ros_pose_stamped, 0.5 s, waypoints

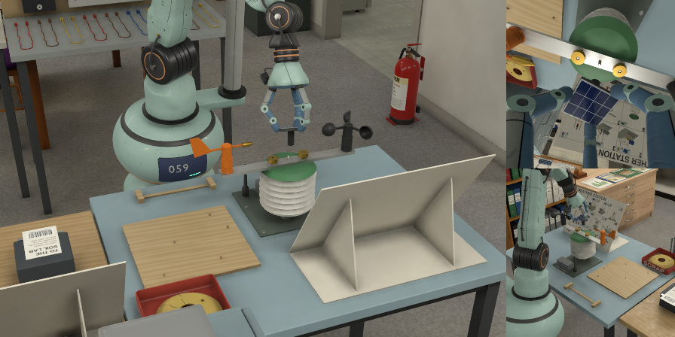R 419 171 267, 37 -7 -93, 25 97 3, 56, tips 0 -34 146, 33 18 146, -33 18 146. Base. Camera 1753 -447 979, -81 32 -49, 37 93 0
pose: {position: {x: 0.4190, y: 0.1707, z: 0.2673}, orientation: {x: 0.127, y: 0.973, z: -0.011, w: 0.190}}
gripper: {position: 0.0564}
thumb: {thumb_x: 0.0000, thumb_y: -0.0336, thumb_z: 0.1456}
index: {index_x: 0.0327, index_y: 0.0182, index_z: 0.1459}
middle: {middle_x: -0.0330, middle_y: 0.0181, middle_z: 0.1459}
base: {forward: 0.0000, left: 0.0000, turn_left: 0.000}

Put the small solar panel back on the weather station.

pose: {position: {x: 0.4059, y: 0.1707, z: 0.2388}, orientation: {x: 0.002, y: 0.976, z: 0.002, w: 0.217}}
gripper: {position: 0.0416}
thumb: {thumb_x: 0.0000, thumb_y: -0.0166, thumb_z: 0.1396}
index: {index_x: 0.0040, index_y: 0.0056, index_z: 0.1349}
middle: {middle_x: -0.0039, middle_y: 0.0061, middle_z: 0.1349}
base: {forward: -0.0001, left: 0.0000, turn_left: 0.000}
